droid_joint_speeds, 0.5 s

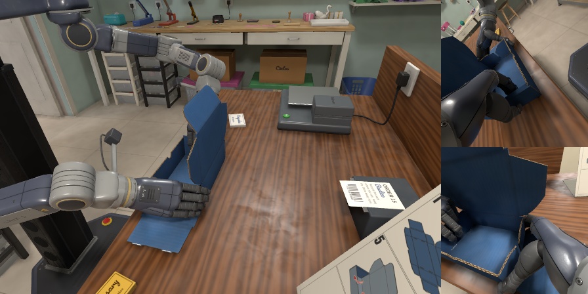R joints 73 26 -84 104 53 -55 28, 482 -85 29, 0 71 -71, 100 1 1, 96, tips 12 -23 117, 21 120 114, 6 116 121, -11 111 119, -28 110 98. L joints 44 72 -91 83 104 -66 -61, 476 106 33, 1 -1 -100, 4 100 -1, 15, tips 15 -33 124, 23 -62 125, 6 -63 124, -10 -43 54, -22 -42 51. Torso joints 481. Base. Camera 707 -504 448, -22 81 -54, 97 23 -4

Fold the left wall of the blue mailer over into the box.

[0.00, 0.00, 0.00, 0.00, 0.00, 0.00, 0.00, 0.00, 0.000, 0.000, 0.000, 0.000, 0.000, 0.000, 0.000, 0.000, 0.000, 0.000, 0.000, 0.000, 0.000, 0.000, 0.000, 0.00, 0.00, 0.00, -0.01, 0.00, 0.00, 0.00, 0.68, 0.000, 0.017, 0.001, 0.002, -0.010, 0.002, 0.000, -0.007, 0.002, 0.000, 0.005, 0.026, 0.001, 0.003, 0.011, 0.000, 0.000, 0.000, 0.000]
